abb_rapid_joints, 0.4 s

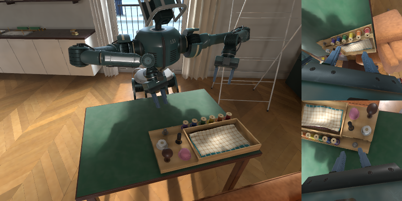R joints 111 43 -101 124 -100 68 61, 438 -94 172, 42 20 -89, 42 -91 -1, 36. L joints 138 83 -121 135 97 -67 16, 380 248 208, 42 -32 -85, 60 80 0, 62. Torso joints 288. Base. Camera 1037 -274 666, -78 16 -61, 23 97 -3
T_ROB_R: MoveAbsJ [110.6,42.9,-101.5,124.4,-99.8,68.5,60.5], vmax, fine, tool0;
T_ROB_R: g_MoveTo 36.4;
T_ROB_L: MoveAbsJ [137.9,83.1,-120.5,135.3,97.2,-67.4,16.1], vmax, fine, tool0;
T_ROB_L: g_MoveTo 62.2;
Set_torso [287.6];
Set_base [0.0,0.0,0.0];

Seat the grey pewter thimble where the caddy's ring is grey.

T_ROB_R: MoveAbsJ [115.3,48.1,-95.9,130.2,-96.5,69.5,57.8], vmax, fine, tool0;
T_ROB_L: MoveAbsJ [137.8,83.1,-120.6,135.3,97.2,-67.4,16.1], vmax, fine, tool0;
Set_base [0.1,-0.1,0.0];
